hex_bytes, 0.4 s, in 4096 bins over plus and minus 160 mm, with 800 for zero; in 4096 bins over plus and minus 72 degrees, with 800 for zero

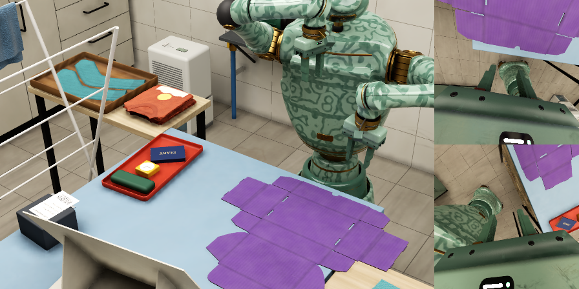R 258 898 1776, 0 100 -7, -79 -4 -61, 45. L 370 1060 1563, -9 99 6, -77 -11 63, 45. Base. Camera 1186, -1 54 84, 100 2 0

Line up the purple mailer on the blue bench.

8E98E8ABB81A813B5A9757F67FD87A800800800972800800800
